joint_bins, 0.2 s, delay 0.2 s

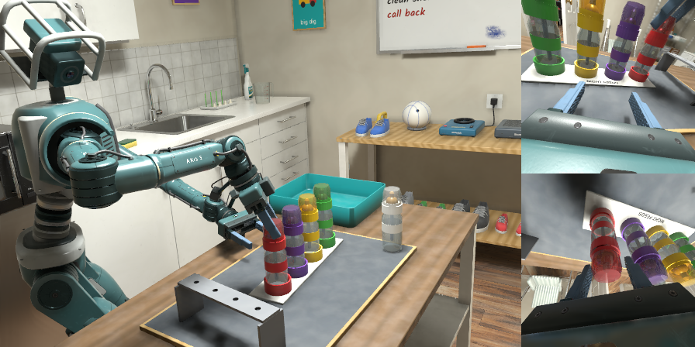R joints 79 93 -80 113 71 -71 49, 422 -498 980, 38 -19 -90, 43 90 -1, 58. L joints 49 -9 -85 57 -30 3 -101, 466 -297 862, 32 -93 -20, -95 -32 1, 80. Torso joints 400. Base. Camera -1 -1432 1421, 38 88 -29, 91 -41 -8

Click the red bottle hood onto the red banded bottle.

142 113 147 113 151 80 122 134 132 151 121 160 130 118 132 185 128 128 128 128
